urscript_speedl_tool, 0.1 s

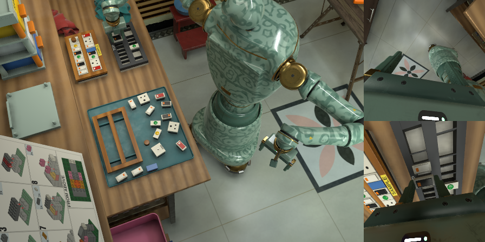R -329 1371 1206, 0 100 1, 93 0 36, 48. L 373 1227 475, 0 100 0, -72 0 70, 110. Base. Camera 2214, 1 89 46, 100 -1 0

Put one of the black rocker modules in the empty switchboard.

speedl(in_tool([0.001, 0.001, 0.063, 0.00, 0.00, 0.00]), a=5) # right
rq_move(170) # right
speedl(in_tool([0.000, 0.000, 0.000, 0.00, 0.00, 0.00]), a=5) # left
rq_move(0) # left
set_base([0.000, 0.000, 0.00])
